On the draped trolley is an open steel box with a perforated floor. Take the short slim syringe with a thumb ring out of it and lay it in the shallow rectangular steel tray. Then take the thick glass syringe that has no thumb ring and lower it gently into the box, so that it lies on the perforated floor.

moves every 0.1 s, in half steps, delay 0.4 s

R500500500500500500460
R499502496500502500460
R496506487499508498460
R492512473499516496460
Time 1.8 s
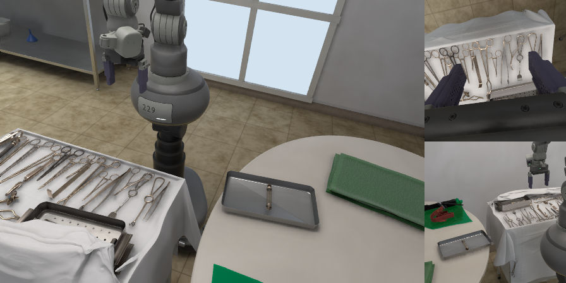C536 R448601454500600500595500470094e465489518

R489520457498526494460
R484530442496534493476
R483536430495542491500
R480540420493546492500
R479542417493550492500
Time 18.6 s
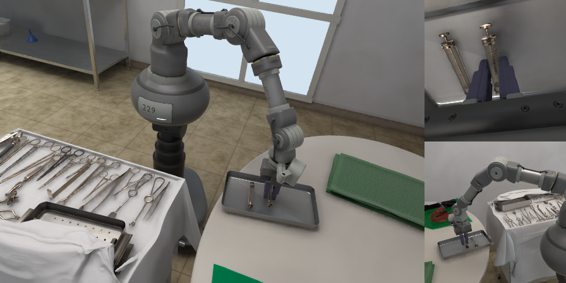C536 R564669422500600500599500484016e528554473

R388422468501468502500
R371446462501462502500
R360470459502458501500
R355482457502456501500
R351488458502456499500
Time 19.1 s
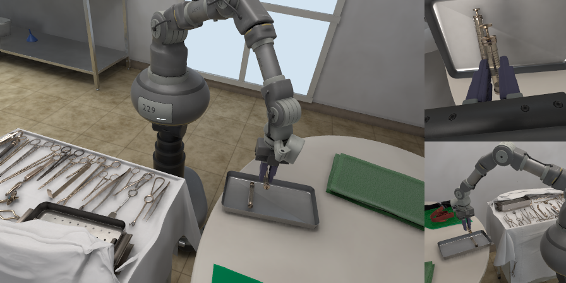C536 R555648419501600499600499494016e521537475

R350490456500456500500
R350490456500456500500
R350490456500456500500
R350492456501456502500
R350492456501458502500
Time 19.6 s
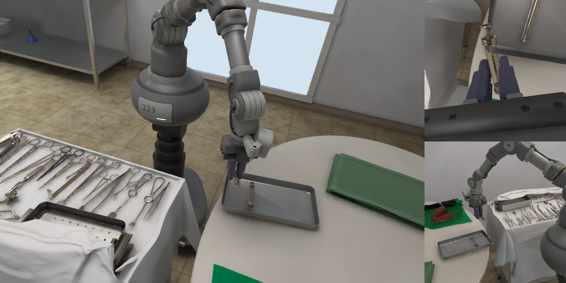C536 R528642411500600500598500521016e504528470

R350490456500456500500
R350490456500456500500
R351492458500456500500
R351492458500456500500
R352492455500456500500
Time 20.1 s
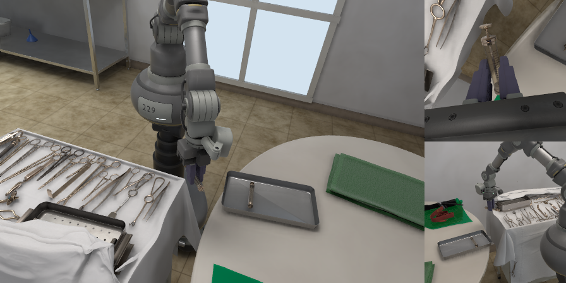C536 R497641402500600500586500551016e482526464

R350490456500456500500
R350492456500456500500
R350494456501456502500
R350498456500456500500
R350504456498456501500
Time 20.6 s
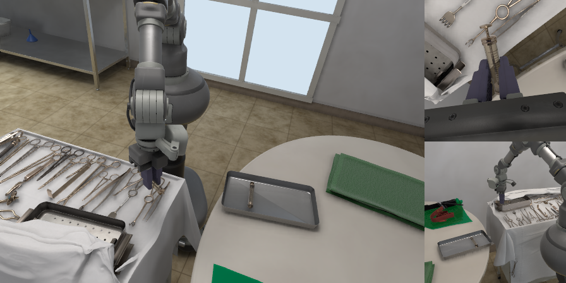C536 R469639393500600500568500574016e463529460

R351512458498458501500
R355520457498458501500
R367526461501462502500
R383530467501466502500
R409526476501472502500
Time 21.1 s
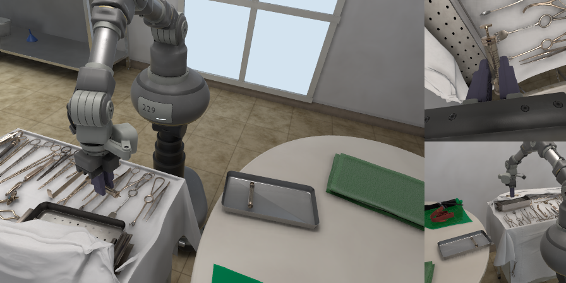C536 R444639386501600500546500589016e450536459

R436520482498480501500
R463512488
hold
R493502498
hold
